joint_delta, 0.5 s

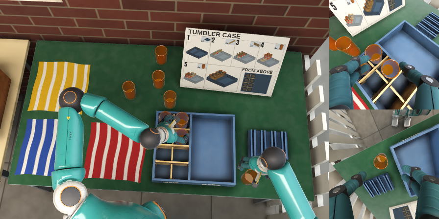R joints 94 80 -53 109 100 -100 -41, 467 -278 190, 0 0 -100, -6 100 0, 79, tips 0 -49 145, 12 47 147, -12 47 147. L joints 106 59 -76 129 -123 75 -11, 494 50 148, 56 -21 -80, -36 -93 0, 67, tips 0 43 145, 12 -41 147, -12 -42 147. Torso joints 421. Base. Camera 129 -93 1461, 29 17 -94, 47 -88 -1

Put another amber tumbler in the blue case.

R500500500500500500500501t500500500i500500500m500500500 L468655530432586394305513t500506500i500493500m500494500 B500500500
